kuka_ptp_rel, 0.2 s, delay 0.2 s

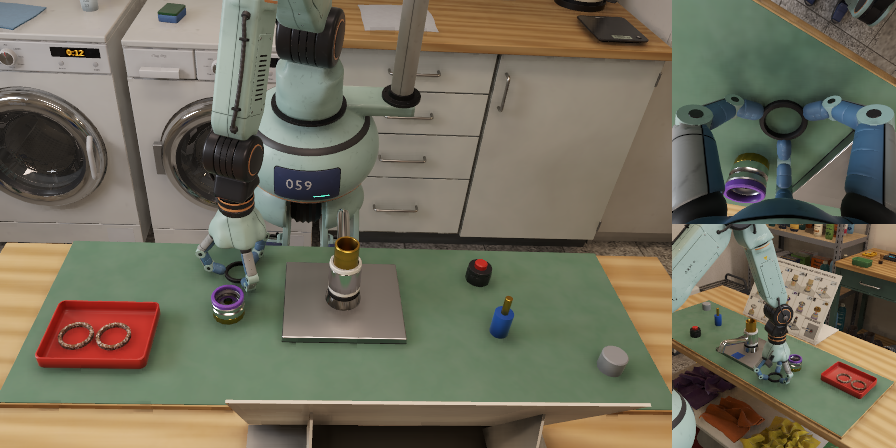R joints 16 31 123 5 19 -106, 367 -117 11, 0 -1 -100, 9 100 -1, 47, tips 0 -33 132, 27 16 132, -27 16 132. Torso joints 280. Base. Camera 1175 -7 764, -79 5 -62, 3 100 5

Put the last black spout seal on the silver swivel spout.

PTP_REL {A1 0.03, A2 -1.45, A3 0.28, A4 -0.32, A5 1.15, A6 0.31}
GRIP(31.9)
SET_thumb({thumb_x 0.0, thumb_y 1.0, thumb_z -0.9})
